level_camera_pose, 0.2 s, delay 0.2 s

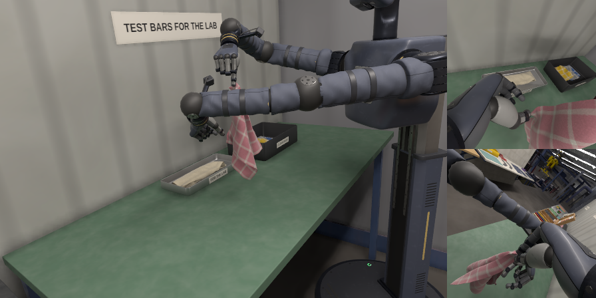R 21 123 1054, -3 98 -21, -17 -21 -96, 0, tips 13 39 126, 17 51 126, 7 45 62, -10 43 56, -22 42 51. L -46 286 1055, 60 66 45, 68 -13 -72, 10, tips 15 -29 124, 16 -64 125, 6 -44 74, -10 -40 66, -21 -39 59. Base. Camera 530, -3 31 95, 100 9 0
R505531513497598479483479404000t500500500i500500500m500500500r500500500l500500500 L488572514560566545568487428010t500500500i500500500m500500500r500500500l500500500 B500500500

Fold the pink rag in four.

Rt502516495i503485495m500500501l501500500 L492576518562566542566486426011t500501500i500499500m499500500
